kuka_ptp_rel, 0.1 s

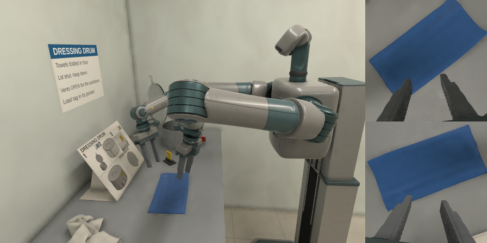R joints 94 8 -107 59 -64 82 -107, 689 -15 131, -22 11 -97, 45 89 0, 54. L joints 109 26 -121 125 -104 58 74, 525 78 131, 22 -10 -97, -46 -89 -1, 54. Torso joints 712. Base. Camera 389 971 667, 14 -94 -31, -99 -13 -4

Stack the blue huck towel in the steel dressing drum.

R: PTP_REL {A1 -0.42, A2 -1.68, A3 0.39, A4 -1.56, A5 -0.27, A6 1.51, A7 -4.85}
L: PTP_REL {A1 -0.40, A2 -1.81, A3 0.70, A4 -0.62, A5 -0.33, A6 1.49, A7 6.56}
